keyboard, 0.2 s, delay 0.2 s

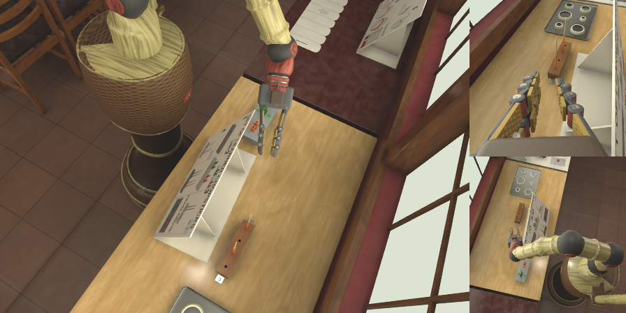R 148 777 446, -8 62 -78, -100 -1 10, 24. Base. Camera 1021, 6 88 47, 100 -7 0

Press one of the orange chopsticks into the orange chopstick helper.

> a6 f35 s34 e6
